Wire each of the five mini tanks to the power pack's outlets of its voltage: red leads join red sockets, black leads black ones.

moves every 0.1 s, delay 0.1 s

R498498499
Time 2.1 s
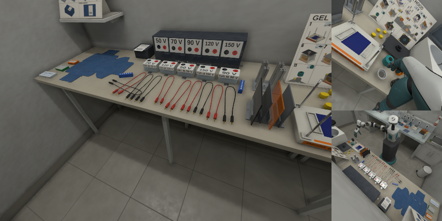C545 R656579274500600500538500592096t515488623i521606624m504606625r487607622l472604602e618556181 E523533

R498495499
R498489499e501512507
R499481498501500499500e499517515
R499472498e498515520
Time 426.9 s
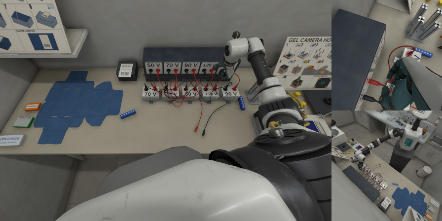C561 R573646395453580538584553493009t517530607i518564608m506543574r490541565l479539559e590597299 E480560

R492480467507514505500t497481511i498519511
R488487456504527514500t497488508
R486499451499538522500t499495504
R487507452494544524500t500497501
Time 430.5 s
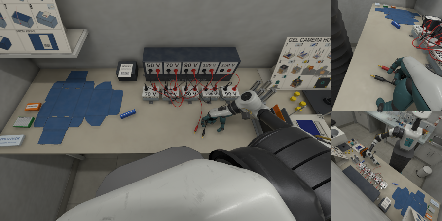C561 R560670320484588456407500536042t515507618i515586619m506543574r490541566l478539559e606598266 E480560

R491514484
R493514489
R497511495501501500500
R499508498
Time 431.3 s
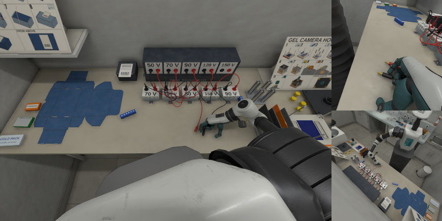C561 R560677314483589457407500536042t515508618i515586619m506543574r490541566l478539559e605600261 E480560

R508499497
hold
hold
hold
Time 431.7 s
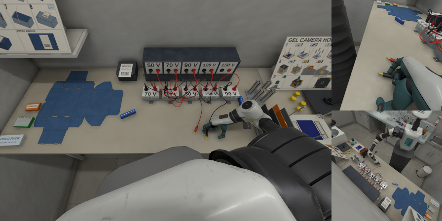C561 R562677313483589457407500536042t516508618i515586619m506543574r490541566l478539559e606599261 E480560

R496499500500495500500t499502498i500496494
R493500500500490500500t499505493i500495493
R492501500t500505492i500496492
R493503499t501504493i501496494
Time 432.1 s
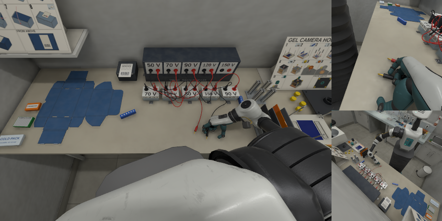C561 R562677313486589456405500531037t515510615i515582614m506543574r490541566l478539559e605601262 E480560

R495503499499499500500t501504495i501496496
R495504499t501504497i501496498
R495503500t500505498i500496499
R495502501t501505499i501495500
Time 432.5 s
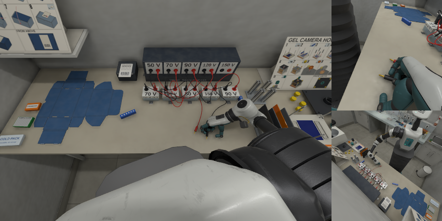C561 R560679312487588455404500527028t516517607i516576608m506543574r490541566l478539560e602604263 E480560

R495501502t501505499i501495500
R495501502i501495500
R496501501t500502500i500495500
R496501500t500501500i500495500m500500501
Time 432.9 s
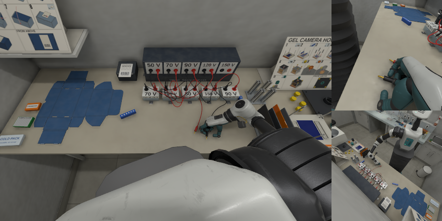C561 R558680313487588455404500527020t517522606i517571608m506543573r490541566l478539559e601605263 E480560

R496501501t500502500i500495500
R495501501t500504500i500495500
R495501502t500504500i501495500
Rt500504500i501495500
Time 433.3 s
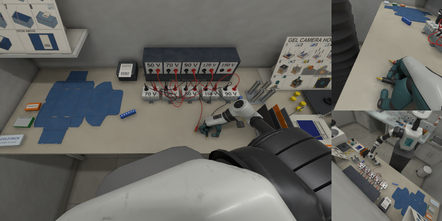C561 R557680314487588455404500527014t518525606i518564608m506543574r490541565l478539559e600606264 E480560

R497500501t500504500i501495500
R497500501t499504500i500495500
R497500501t499504500i500495500
Rt499504500i500495500
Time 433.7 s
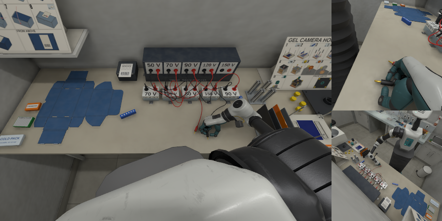C561 R556680314487588455404500527006t518530606i519558607m506543574r490541566l478539559e599607264 E480560

R498500500t500504501i501496501
Rt500500501i500499500
Rt501513494i502489493m500500498r500500499l500501499
Rt503525485i505479483m500500497r500500497l501500497
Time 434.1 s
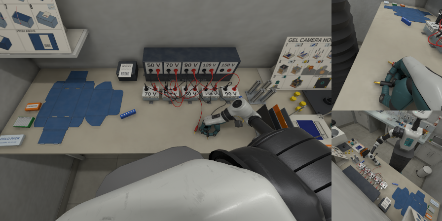C561 R556680314487588455404500527002t518532607i519555608m506543574r490541566l478539559e599607264 E480560

Rt504531478i506473476m500500497l501501497
Rt504530478m500500497r500500497
Rm500500497r500500497l501500498
Rt504529478m500500497l500500498
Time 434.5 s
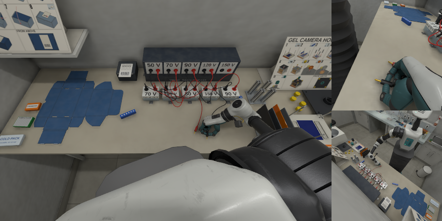C561 R556680314487588455404500527000t518535606i519555607m506543571r490541562l479540556e599607264 E480560

R499491501503496499500m500500497r500500497l500500498
R498475503508488498500
R495457504515477497500t504527479i507473476m500500497r499501497l500501498
R492445501520467496500t503523482i506475480m500500497l500501498
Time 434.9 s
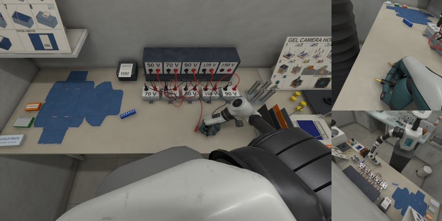C561 R556677314491590458402500522000t518536606i519555608m507543567r491540559l479540554e601605264 E480560

R490444497523460496500t503520486i505478484m500500497r500501497l500501498
R490450494523456496500t502516490i504482488m500500497l500501498
R492459494522455497500t503520487i505479485m500501498r500501498
R494467495521455498500t503523484i506477482l500501499
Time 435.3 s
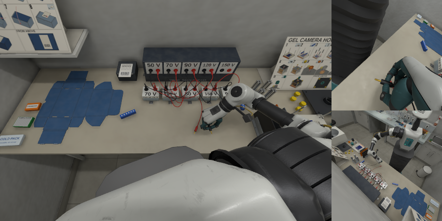C561 R553656315511599490406508468000t518535606i519555608m507544563r490542556l478541551e613586272 E480560

R496473498520456499500t503525481i506475479m500502500r499502500
R497477502520455500500m500501500
R498481507520455500500
R498484511520455499500t504528479i507473476
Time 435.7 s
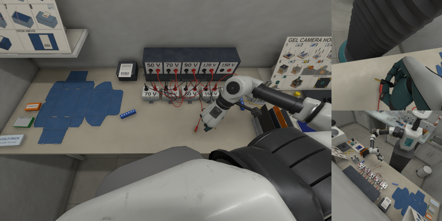C561 R552647315510597520433521429000t518536606i519555608m507545562r490543556l478542550e616576277 E480560

R499486516520454499500t504529477i507472474
R500487521519454498500t503526481i506474478r500500499
R501488525518454497500t502522485i505477482m500500499l500500499
R501489530518453496500t502518488i505480485m500501498r500501498l500501499
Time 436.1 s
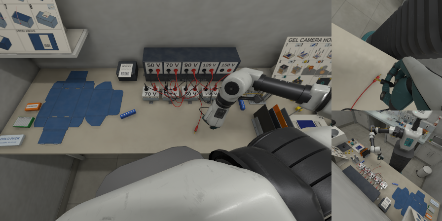C561 R552641323489588547489546412000t518536606i519555608m507545562r490543555l478542550e617565283 E480560

R503490534518454494500t501514491i503484489r500501499
R506489539518454493500m500500501
R510489544518454490500r500500501l501499501
R513489549517454488500
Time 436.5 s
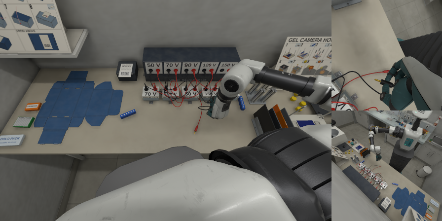C561 R553637336464578552541563434000t518535606i519555608m507546561r490544554l478543549e617561285 E480560

R519489554516455485500t501516490i503483488
R527489560515457483500t502519488i504481486
R536491562514462482500t503522485i505478483
R542496562511469482500t503525483i505476480r500499500
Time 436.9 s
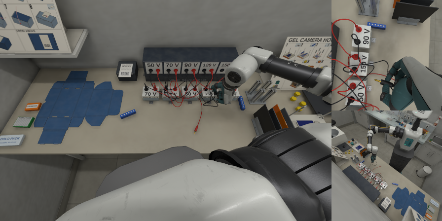C561 R560634353452576544575562476000t518535606i519555608m507546562r490544555l478542550e616562286 E480560

R547503558507478485500t504527480i507474477
R549514552503488490500t504529477i507472474
R543524542500498498500
R530533531498507505500
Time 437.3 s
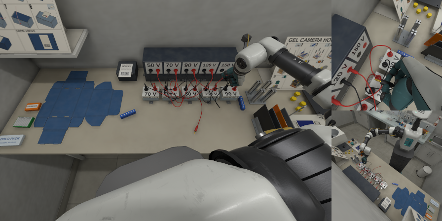C561 R579636377454581536588546509000t518536606i519555608m507546562r490543556l478542550e611577287 E480560

R515530519498509508500
R504518508499507505500
R499505501500503502500
Rt504525481i507474477r500501500
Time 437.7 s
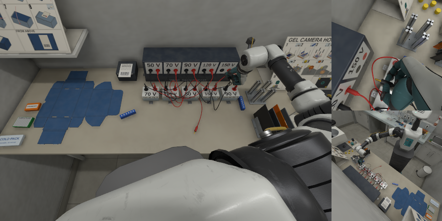C561 R585645384451579537585553501000t518536606i519555608m507546562r490543556l478542550e606586288 E480560

Rt503521485i506476481m500500498r500501498l500501499
Rt502518488i505480485m500501498
Rt502514492i504483489m500500499
R499499499t501513492i503484489m500500501r499500500
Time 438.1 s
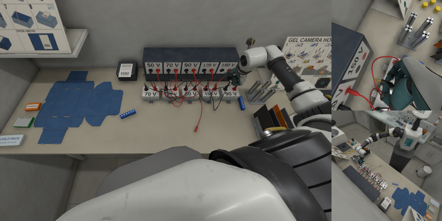C561 R585645384451579538585553500000t518536606i519555608m507546561r490544554l478543550e606586288 E480560

hold
Rr500500501l501499501
hold
hold
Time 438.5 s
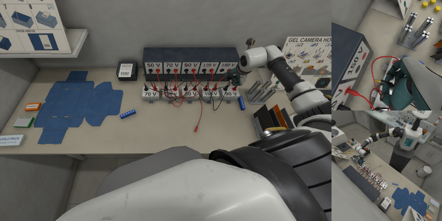C561 R585645384451578538585553500001t518535606i520554608m507546561r490544555l478542550e606586288 E480560

hold
R500506509499502500500
R500514518498504500500
R499522527496507500500
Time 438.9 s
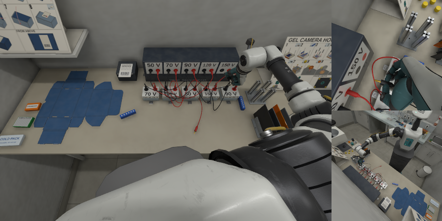C561 R585648387452579538585553497001t518535606i520554608m507546562r490544555l478542550e602590291 E480560

R499522530496508500500t502518489i503482487m500499501
R498518527497506499500t503521486i504480484
R498512521498503499500t503525483i505476481
R499506514t504527480i506474478
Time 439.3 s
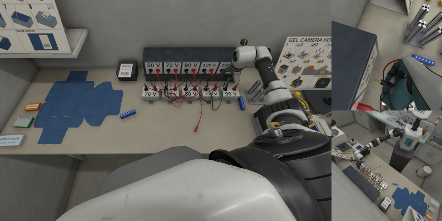C561 R586656396454581538584553489000t518535606i519554608m507545562r490544555l478542550e590596301 E480560

R500501508t503524484i505477482
R500499506t503520487i505480485m500501498r500501499l500501499
R500498505501500500500t502516491i504483489m500501499
Rt502518489i504482487l500500501
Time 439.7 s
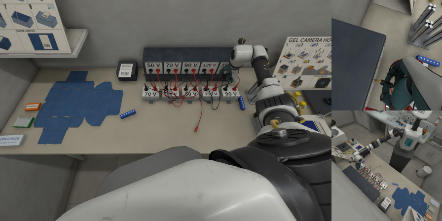C561 R586657399455581537584553488000t517535606i519554609m507546561r490544555l478543550e587596304 E480560

Rt503521487i505479485m500500501r500499501l500499501
R499499501
hold
Rt504524484i506477481
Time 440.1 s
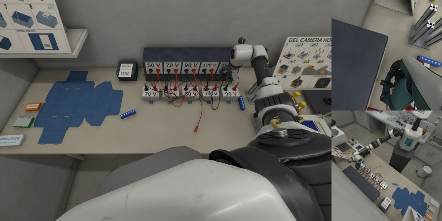C561 R586656400454580538584553489000t517535607i519554609m507546562r490543556l478542550e587596304 E480560

Rt504527481i506475478l501500500
Rt505529478i507473475
Rt506531475i508471472
hold
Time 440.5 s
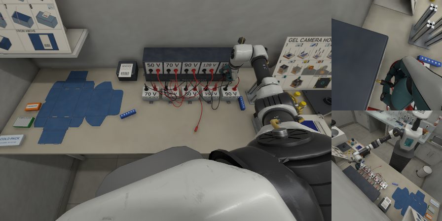C561 R586656401454580538584553489000t517535606i519555609m507546562r490543556l478542551e586596305 E480560

hold
hold
R501499504499502500500
R501499508498504500500
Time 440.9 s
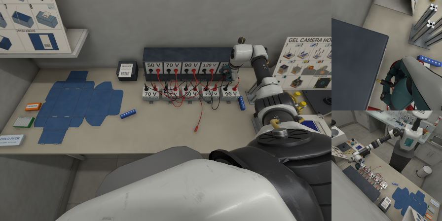C561 R586656401455580538584553489000t517536606i519555609m507546562r490543556l478542551e586596305 E480560

R501498511497505500500
R500498512496505500500
R501498511495508499500
R500498511494509499500
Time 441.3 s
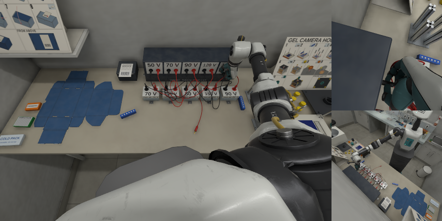C561 R586656404456582537583553482000t514537606i518556609m507546562r490543556l478542551e583594310 E480560

R501498511500501499500
R501499510505492500500
R501499509503496500500
R500499508498506500500
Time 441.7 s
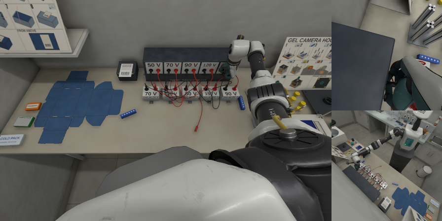C561 R586656405456582537583552482000t511537605i519555609m507546562r490543556l478542551e581593313 E480560

R500498508498506500500
R500498508501499500500
R501498507503496500500
hold
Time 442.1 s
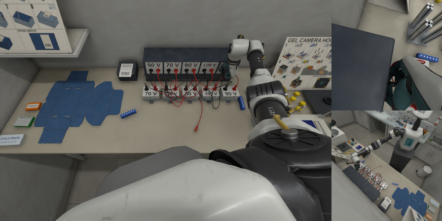C561 R586656406458583537583552478000t511537605i519555609m507546562r490543556l478542551e580592315 E480560

hold
hold
R500499503504495500500t510527480i507472476m500499501r499500501l500500501
R500499499506492500500t509515492i504484488m500499505r499500503l500500503
R500499498505492500500t507500500i500501497m500497508r500498507l500499505
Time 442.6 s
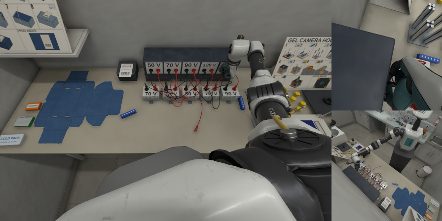C561 R586656405457582537583552481000t511537605i519555609m507545562r490543556l478542551e581593313 E480560

R500497497t506493502i499509499m500499506r500497508l501498504
R504489495t505493502i499510499r500498506l500499503
R508480490t503494501i499509501m500500502r500499503
R510470480t501498499i499505500m500500505r500500502l500500502
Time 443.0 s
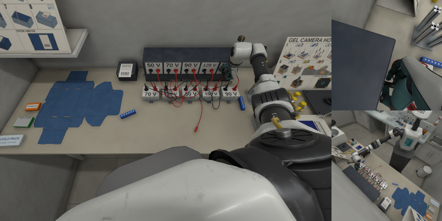C561 R586656403454581538584553489007t517531607i518562607m507543570r490540564l478540556e584595307 E480560

R508469472t500501499
R505478477i500499500
R501489488t499501500i500497501l501500501
hold
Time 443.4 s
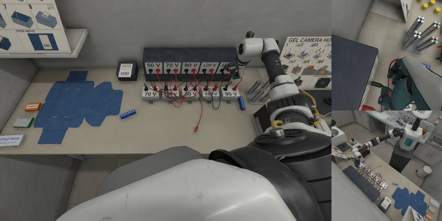C561 R590646396455581538584553489010t518530607i517567607m507543574r490540566l478540558e595592300 E480560

Ri500498500
Rl500499501
hold
R499499499t500499500i500501500
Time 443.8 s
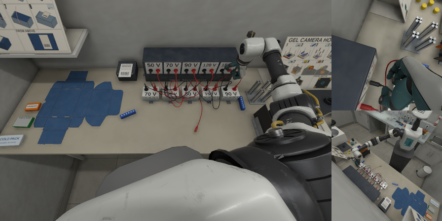C561 R590646395454581538584553489009t517530607i518564608m507543574r490540566l479540559e595592299 E480560

R496508506502497500500
R493519515504494500500
R489526517504492499500
R488524514504494499500
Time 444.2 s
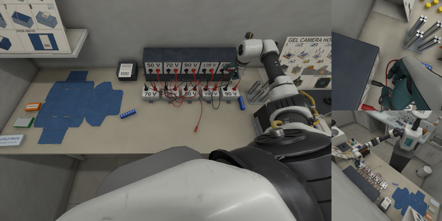C561 R588649398453580538584553493010t517529607i518565608m507543574r490540566l478539559e592593301 E480560

R490515506502496499500
R495506501
hold
hold
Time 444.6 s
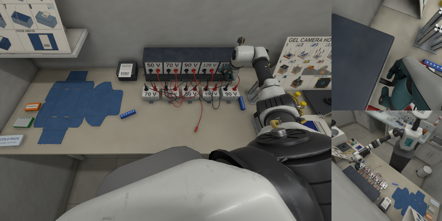C561 R585656401451579537585553500010t517529607i518565608m507543575r490540566l478539559e588596303 E480560

R500498499
Rt500505500i500495500
hold
Ri501495500
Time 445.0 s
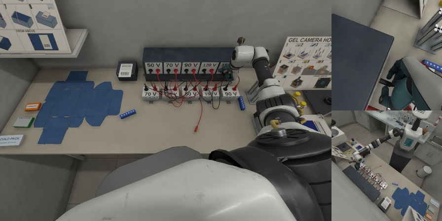C561 R585656401451579537585553500006t517532607i518562608m507543574r490540566l478539559e587596303 E480560

Ri501495500
Rt500501500i501495500
Rt500496500i500497500
Rt501509494i502489493m500500498r500500499l501500499
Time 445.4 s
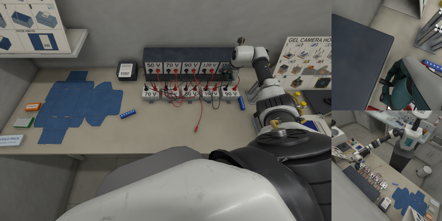C561 R585656402451579537585553500002t517533607i519557609m507543575r490540566l478539559e587596303 E480560

Rt503522486i505479484m500500497r500500497l501500497
Rt505531478i507474476m500500497
Ri507474477m500500497r500500497l501500497
Rt505529477m500500497r500500497
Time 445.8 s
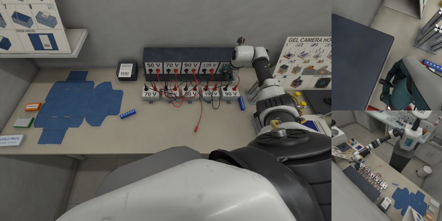C561 R585656402451579537585553500000t518536606i519556608m507544571r490540563l479539556e588596303 E480560

Rt505529477i507473476m500500497l500501498
Rt505529476i507472475m500500497r500500497l500500498
hold
R500499500500501500500t505529476i508471475m500500497r500501497l500501498
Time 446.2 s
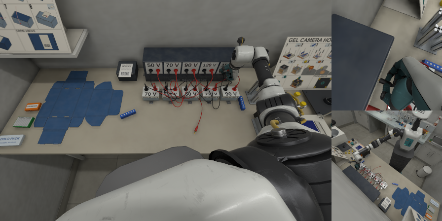C561 R585656402451579537585553500000t518537606i519556608m507544567r490540560l479540554e588596303 E480560

R499498502499503500500
R499498504498504500500i508470474m500500497r500501498l500501498
R500498508497505500500
R500498511496506500500t506529475m500501498r500501498l500501499
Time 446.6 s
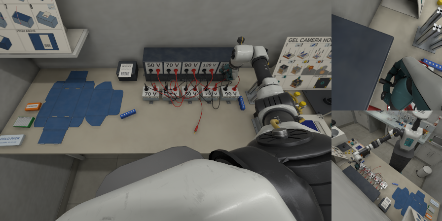C561 R585656403453580537585553496000t516537606i518557609m507544564r490541557l478541551e586596306 E480560

R500498512494510500500
R500497512496507500500
R501498512503497500500t507529476i508469472r499502499
R501499512506493500500
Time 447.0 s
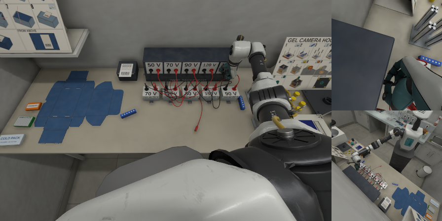C561 R586656405455582536584552486000t513538605i518557609m507545563r490542556l478542551e583594311 E480560

R501500510501500500500
R500499510497506500500
R500499509499503500500
R500499508502497499500
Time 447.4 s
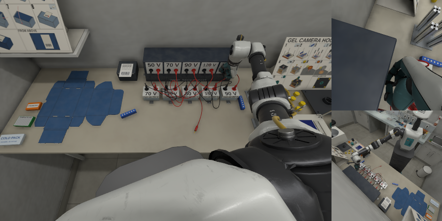C560 R586656406455581537584553486000t511539604i518557609m507545563r489543556l478542551e582594313 E480560

R501499508503496499500
hold
hold
R501500503504495500500t512527478i508470473
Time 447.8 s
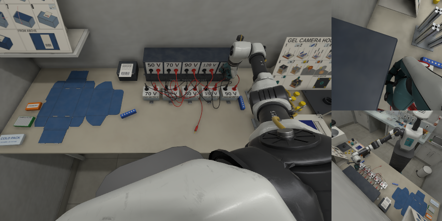C560 R586656406454581537585552490000t511539604i518557609m507545563r489543556l478542551e583594312 E480560

R501500499506492500500t510522486i506475480m500500502r500499502l500499501
R500500498505492500500t508508496i503490492m500499506r500499504l501497503
R501498499t506494501i500504498m499499510r501497507l501498507
R504490497t504492501i499508499m499499509r500498507l501499505
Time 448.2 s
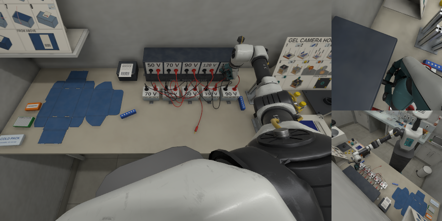C561 R586656404451579537585553499000t514537605i521557609m507544567r490542559l478540553e586596306 E480560

R508479492t503493502i497509500r500499505l500500503
R509471480t501496501i498505501l500500502
R507469472t500499500i499500500r500500502
R504478476t500501500l501500502
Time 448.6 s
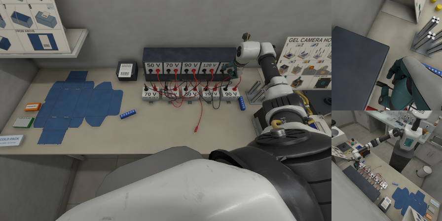C561 R589649399452579537585553499010t518529607i518565608m506543574r490540565l478539558e591594301 E480560

R501488488
hold
hold
R498499500
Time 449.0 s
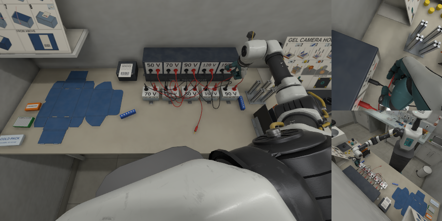C561 R589645395451579537585553500008t518530607i518564608m506543574r490540566l479539560e598591297 E480560

R495493494502501500500t500498500i500501500
R489482485505504500500
R481479475506513504500
R473486468504526513500
